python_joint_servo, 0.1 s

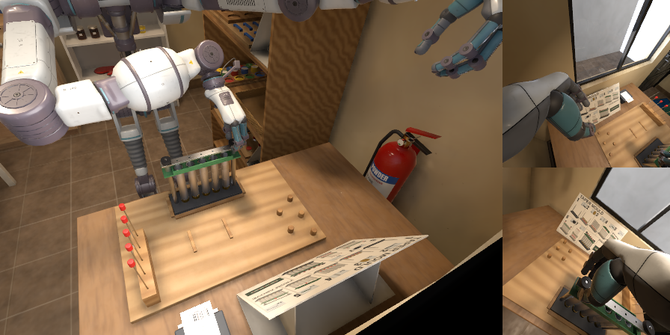R joints 83 8 -89 113 37 -99 93, 509 229 250, 1 0 -100, 99 11 1, 34, tips 21 31 153, 33 85 155, 9 85 155. L joints 101 37 -19 27 59 -106 -12, 809 542 596, -26 -47 -85, -96 21 18, 42, tips 22 -27 153, 30 -89 155, 6 -89 154. Torso joints 561. Base. Camera 1145 -17 807, -63 32 -71, 41 91 4
right.servo_j([1.443, 0.135, -1.551, 1.972, 0.653, -1.728, 1.631])
right.gripper.move(0.034)
right.move_thumb(0.021, 0.031, 0.153)
right.move_index(0.033, 0.085, 0.155)
right.move_middle(0.009, 0.085, 0.155)
left.servo_j([1.758, 0.638, -0.327, 0.475, 1.038, -1.844, -0.203])
left.gripper.move(0.042)
left.move_thumb(0.022, -0.027, 0.153)
left.move_index(0.030, -0.089, 0.155)
left.move_middle(0.006, -0.089, 0.154)
torso.move(0.561)
base.move(0.000, 0.000, 0.000)

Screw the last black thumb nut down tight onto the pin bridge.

right.servo_j([1.462, 0.159, -1.563, 1.987, 0.664, -1.656, 1.565])
right.move_thumb(0.021, 0.030, 0.153)
right.move_index(0.034, 0.085, 0.155)
left.servo_j([1.759, 0.639, -0.326, 0.480, 1.038, -1.846, -0.200])
left.move_thumb(0.022, -0.026, 0.153)
left.move_middle(0.006, -0.090, 0.155)
